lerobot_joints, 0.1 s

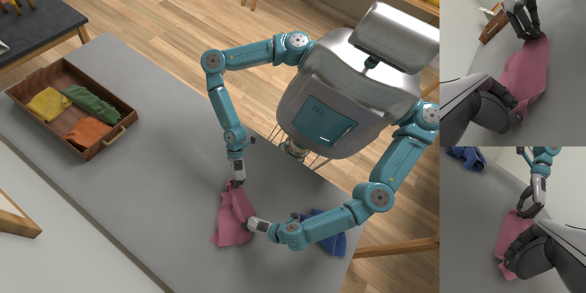R joints 77 51 -105 109 44 -31 34, 454 -151 834, 2 3 -100, 69 72 3, 0, tips 15 43 122, 21 56 124, 4 55 123. L joints 72 7 -87 39 110 -46 -61, 576 12 813, 1 -3 -100, -23 97 -3, 0, tips 17 -41 122, 21 -55 124, 4 -57 124. Torso joints 328. Base. Camera 856 -88 1792, -45 -20 -87, -58 80 12
{"right_j1.pos": 76.7, "right_j2.pos": 50.7, "right_j3.pos": -105.1, "right_j4.pos": 108.5, "right_j5.pos": 44.2, "right_j6.pos": -30.7, "right_j7.pos": 34.4, "right_grip.pos": 0, "right_thumb_x.pos": 15.1, "right_thumb_y.pos": 43.3, "right_thumb_z.pos": 121.7, "right_index_x.pos": 21.0, "right_index_y.pos": 55.9, "right_index_z.pos": 124.3, "right_middle_x.pos": 4.2, "right_middle_y.pos": 55.0, "right_middle_z.pos": 123.1, "left_j1.pos": 71.8, "left_j2.pos": 6.9, "left_j3.pos": -87.4, "left_j4.pos": 39.5, "left_j5.pos": 109.6, "left_j6.pos": -46.5, "left_j7.pos": -61.4, "left_grip.pos": 0, "left_thumb_x.pos": 16.7, "left_thumb_y.pos": -41.0, "left_thumb_z.pos": 121.9, "left_index_x.pos": 21.0, "left_index_y.pos": -55.3, "left_index_z.pos": 123.9, "left_middle_x.pos": 4.3, "left_middle_y.pos": -56.6, "left_middle_z.pos": 123.9, "t1.pos": 327.7, "forward.pos": 0.0, "left.pos": 0.0, "turn_left.pos": 0.0}

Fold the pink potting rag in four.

{"right_j1.pos": 76.7, "right_j2.pos": 50.6, "right_j3.pos": -105.2, "right_j4.pos": 108.5, "right_j5.pos": 44.4, "right_j6.pos": -30.7, "right_j7.pos": 34.3, "right_grip.pos": 0, "right_thumb_x.pos": 16.8, "right_thumb_y.pos": 50.6, "right_thumb_z.pos": 118.7, "right_index_x.pos": 20.9, "right_index_y.pos": 50.1, "right_index_z.pos": 122.0, "right_middle_x.pos": 4.3, "right_middle_y.pos": 54.5, "right_middle_z.pos": 123.2, "left_j1.pos": 71.5, "left_j2.pos": 6.6, "left_j3.pos": -87.5, "left_j4.pos": 38.7, "left_j5.pos": 109.5, "left_j6.pos": -46.6, "left_j7.pos": -61.9, "left_grip.pos": 0, "left_thumb_x.pos": 16.6, "left_thumb_y.pos": -48.5, "left_thumb_z.pos": 119.7, "left_index_x.pos": 20.5, "left_index_y.pos": -49.0, "left_index_z.pos": 121.8, "left_middle_x.pos": 4.3, "left_middle_y.pos": -54.1, "left_middle_z.pos": 122.9, "t1.pos": 327.4, "forward.pos": 0.0, "left.pos": -0.2, "turn_left.pos": 0.0}
